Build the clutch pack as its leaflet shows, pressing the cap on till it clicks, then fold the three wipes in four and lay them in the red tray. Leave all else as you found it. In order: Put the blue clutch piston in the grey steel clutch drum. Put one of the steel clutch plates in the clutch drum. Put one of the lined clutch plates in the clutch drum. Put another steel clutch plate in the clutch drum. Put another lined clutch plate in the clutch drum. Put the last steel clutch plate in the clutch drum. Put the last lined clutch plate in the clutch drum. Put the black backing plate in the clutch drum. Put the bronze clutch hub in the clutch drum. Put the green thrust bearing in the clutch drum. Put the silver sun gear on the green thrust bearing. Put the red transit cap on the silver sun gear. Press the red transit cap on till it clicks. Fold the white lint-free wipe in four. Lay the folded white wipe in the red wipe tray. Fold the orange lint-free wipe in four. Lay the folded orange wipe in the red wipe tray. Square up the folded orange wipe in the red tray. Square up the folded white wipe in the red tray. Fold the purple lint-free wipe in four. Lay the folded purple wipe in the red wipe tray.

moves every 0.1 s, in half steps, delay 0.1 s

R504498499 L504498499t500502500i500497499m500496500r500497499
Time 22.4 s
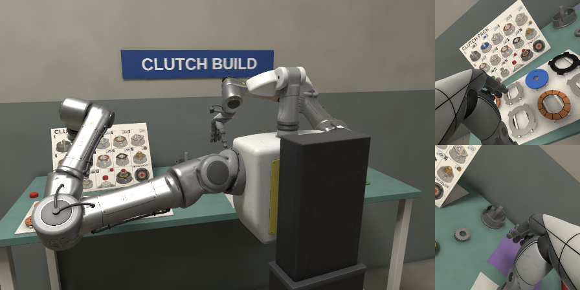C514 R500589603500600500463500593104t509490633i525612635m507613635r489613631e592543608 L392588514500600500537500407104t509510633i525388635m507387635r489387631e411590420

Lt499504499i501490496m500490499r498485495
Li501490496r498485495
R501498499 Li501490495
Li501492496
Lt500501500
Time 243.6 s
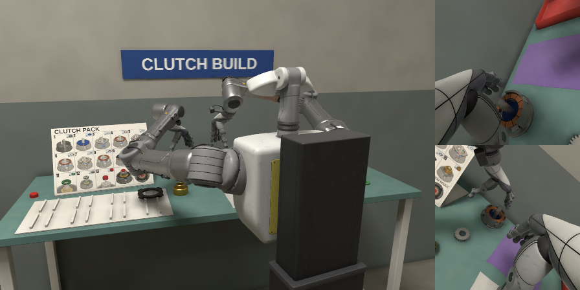C514 R500589603500600500463500593104t509490633i525612635m507613635r489613631e592543608 L455609641502600501449502414104t507523627i525373626m506375628r489374624e426588541

L475500399t501490505i500511506m500511506r500511507
L475502402497500500500i500511506m500511504r500511504
L474504403497500500500t500497502i500511504m500511502r500511502
L470508405t500501499i500507502m500504501r500505500
L467510404t500501499m500503500r500504500
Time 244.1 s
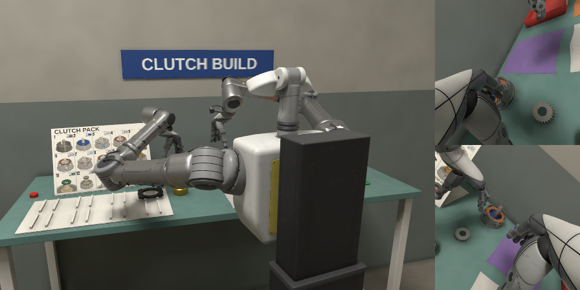C514 R500589603500600500463500593104t509490633i525612635m507613635r489613631e592543608 L447610613500600502449501414104t508512632i525392636m506392635r489392631e408595515

L464512407t500497501i500502500m500502500
L462514409t501494502
L458516410t501493502i500501500
L458516410t500492502i499506501m500504501
L458518410t500497501i500501500m500501501
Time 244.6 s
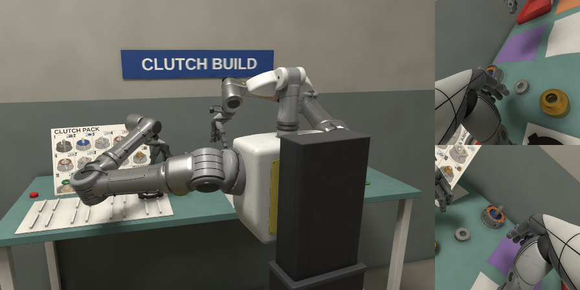C514 R500589603500600500463500593104t509490633i525612635m507613635r489613631e592543608 L436614589500600501449501414095t509506634i525395636m506395635r489394631e400595489

L460522414500502500500t500498500
L468536429i500497499
L476548446
L488552470m500499499
L497548489
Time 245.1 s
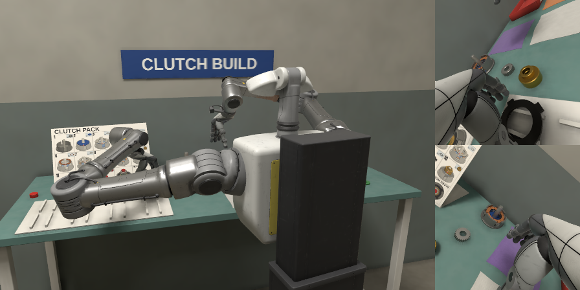C514 R500589603500600500463500593104t509490633i525612635m507613635r489613631e592544608 L428625573501600502448502414093t510504634i525394635m506395636r489394631e398595468

L501536499
L501520499
L503508497500500500500
hold
hold
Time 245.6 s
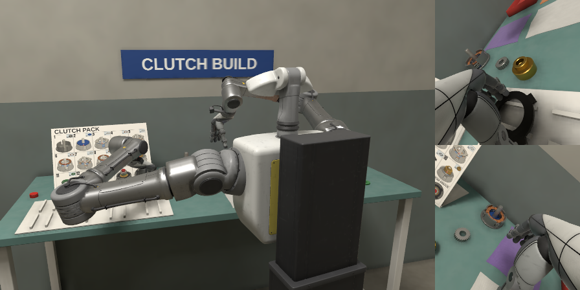C514 R500589603500600500463500593104t509490633i525612635m507613635r489613631e592543608 L427631573501600501449502414093t510504634i525394635m506394635r489394631e399598467

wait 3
L503496500
L503496503
L504498502
hold
hold
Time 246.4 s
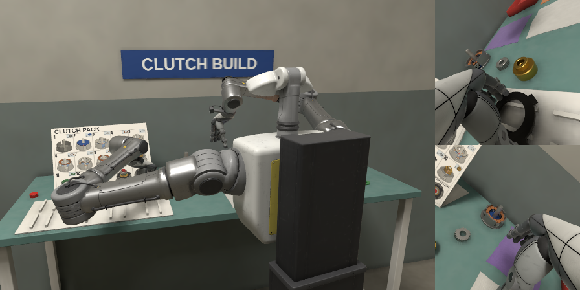C514 R500589603500600500463500593104t509490633i525612635m507613635r489613631e592543608 L428630573501600501449502414093t510504634i525394635m506394635r489394631e399598467

L501498499
Li501490498m500486498r499487497
Li501483495m499482497r497483495
Li501483494m499482496r496483495
Li501484493m500485496r497483493
Li501486492m500489497r498486493
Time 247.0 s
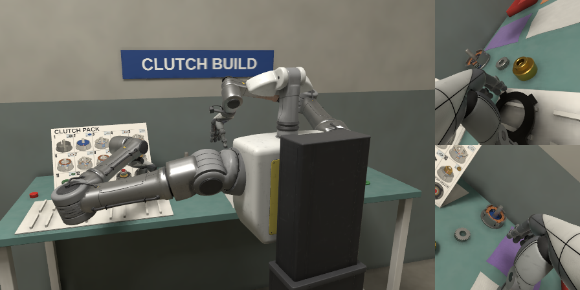C514 R500589603500600500463500593104t509490633i525612635m507613635r489613631e592543608 L427631573501600501449502414104t510504634i526379631m506377632r486378627e399598467

Li501488493m500491498r499488494
Lm500493498r499492496
Li501493495m500494498r500495498
Li501494495m500494498r500495498
Li501494495m500495499r500495497
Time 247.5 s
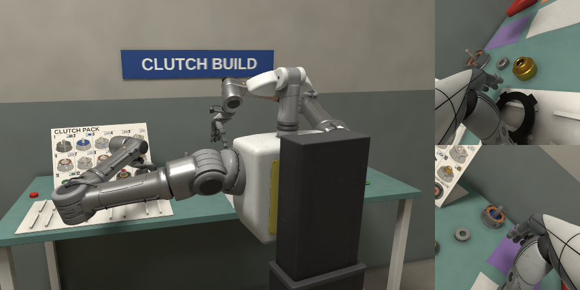C514 R500589603500600500463500593104t509490633i525612635m507613635r489613631e592543608 L428630573501600501449502414104t510504634i527362621m506359627r484357618e399598467

Li500494495m500496499
Li500494495m500497499
hold
Li500498498
hold
L501502499
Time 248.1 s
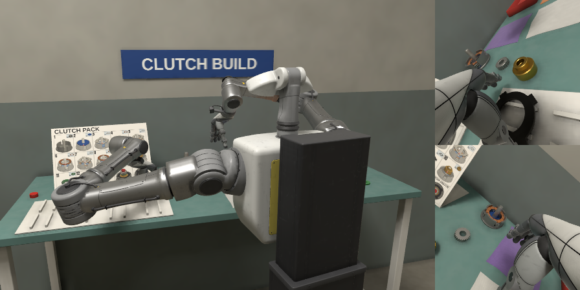C514 R500589603500600500463500593104t509490633i525612635m507613635r489613631e592543608 L428630573501600501449502414104t509505634i527358618m506355626r484355616e399598467

L501506499i501497497
L504510499
L504512499
L501514499
L501514499499502501500
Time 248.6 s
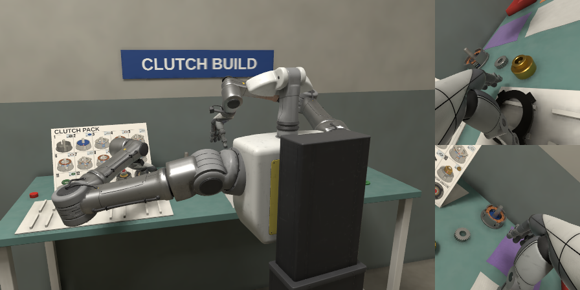C514 R500589603500600500463500593104t509490633i525612635m507613635r489613631e592543608 L428633573501600501449502414104t510504634i528359619m506355626r484355616e399600467

L501512499
L501508499
L503506500
L504504499
hold
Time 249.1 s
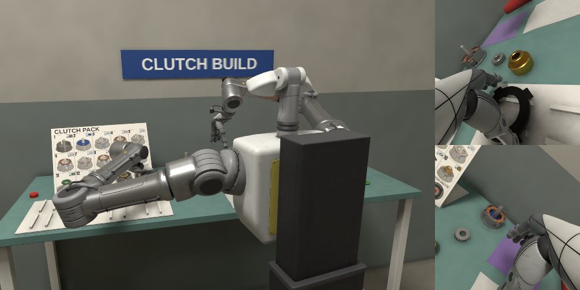C514 R500589603500600500463500593104t509490633i525612635m507613635r489613631e592543608 L427636573500600501448501415104t510504633i528359619m506355626r484355616e399601467

L501500499
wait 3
Lm501515507
Lm501517508
Lm501518508
Lm501518506
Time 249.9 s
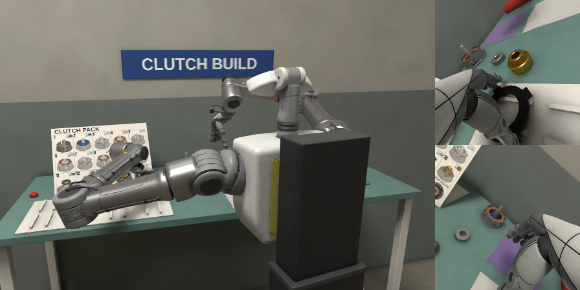C514 R500589603500600500463500593104t509490633i525612635m507613635r489613631e592543608 L427637573500600501448501415104t510505633i528359619m506365631r484355616e400601467

Lm502518506
Lm502518506
Lm502518505
Lm501518505
Lt501493502m500514504
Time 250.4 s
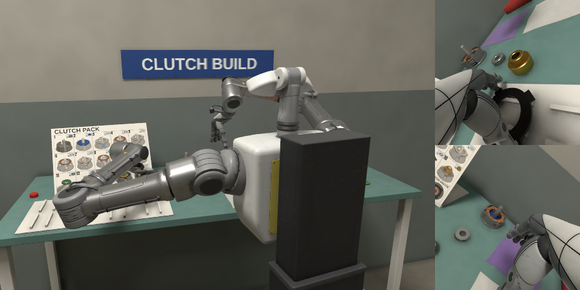C514 R500589603500600500463500593104t509490633i525612635m507613635r489613631e592543608 L427637573501600501448501415104t509509632i528359619m509373634r484355616e400601467

hold
hold
hold
hold
L504496499
L504494499
